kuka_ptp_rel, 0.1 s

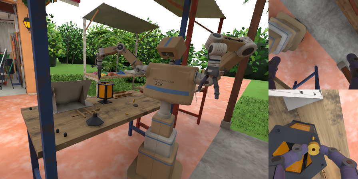R joints 4 134 -67 71 -40 59 -164, 78 -749 267, -1 -1 -100, -58 -81 1, 18, tips 0 -17 146, 0 18 146. L joints 156 34 -121 111 -84 50 10, 314 284 359, 0 0 -100, 82 57 0, 126, tips 0 75 146, 0 -74 147. Torso joints 495. Base. Camera 1135 238 515, -86 -44 -24, -47 88 9

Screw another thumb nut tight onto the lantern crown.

R: PTP_REL {A1 0.08, A2 -0.79, A3 0.19, A4 0.13, A5 0.24, A6 -0.92, A7 0.40}
R: GRIP(3.6)
L: PTP_REL {A1 0.04, A2 0.07, A3 0.00, A4 0.06, A5 -0.01, A6 0.00, A7 0.00}
